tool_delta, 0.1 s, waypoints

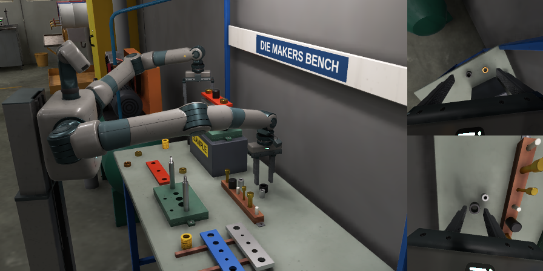R 226 780 1486, 0 100 0, -96 0 -29, 51. L -40 618 2082, 0 100 0, 100 0 -1, 128. Base. Camera 832, -1 36 93, 100 2 0

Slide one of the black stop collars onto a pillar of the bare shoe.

R501501511500500500500 B501500500
